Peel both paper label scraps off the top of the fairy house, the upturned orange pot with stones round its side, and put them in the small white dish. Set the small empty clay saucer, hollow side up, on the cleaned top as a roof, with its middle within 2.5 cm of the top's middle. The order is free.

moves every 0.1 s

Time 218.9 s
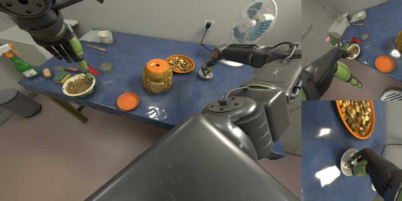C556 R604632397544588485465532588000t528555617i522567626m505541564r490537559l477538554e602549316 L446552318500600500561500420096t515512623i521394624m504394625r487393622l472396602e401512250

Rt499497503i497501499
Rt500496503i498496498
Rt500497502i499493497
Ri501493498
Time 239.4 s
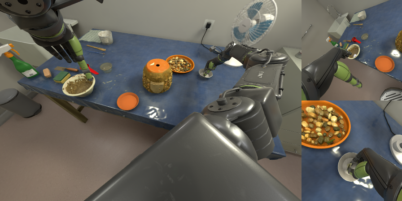C556 R600633401475592470508533594000t516536624i516557625m507544566r490541558l478540553e596558322 L446552318500600500561500420096t515512623i521394624m504394625r487393622l472396602e401512249

hold
hold
hold
hold
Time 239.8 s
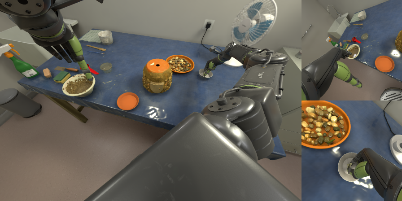C556 R600633401475592470508533594000t516536623i516557625m507544566r490541558l478540553e596558322 L446552318500600500561500420096t515512623i521394624m504394625r487393622l472396602e401512249

R499499498501500500500
Ri499499500
hold
hold
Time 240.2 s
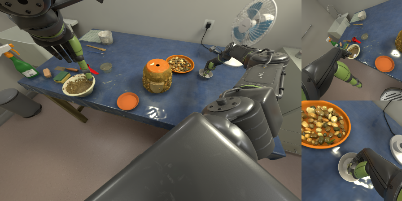C556 R600633401475592471508532594000t516536623i516557625m507544566r490541558l478540553e596558322 L446552318500600500561500420096t515512623i521394624m504394625r487393622l472396602e401512250

hold
R499498499
hold
hold
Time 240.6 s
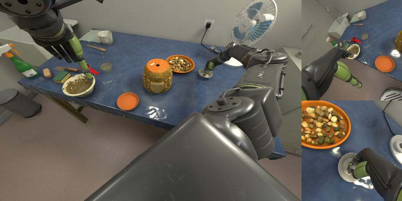C556 R600633401475592471508532594000t516536623i516557625m507544566r490541558l478540553e596558322 L446552318500600500561500420096t515512623i521394624m504394625r487393622l472396602e401512249

hold
hold
hold
hold
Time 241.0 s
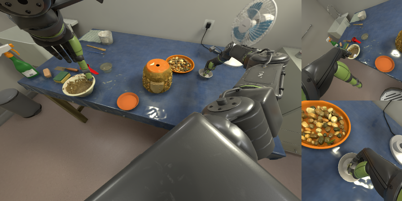C556 R600633401475592471508532594000t516536623i516557625m507544566r490541558l478540553e596558322 L446552318500600500561500420096t515512623i521394624m504394625r487393622l472396602e401512249

hold
hold
Ri500499500
hold
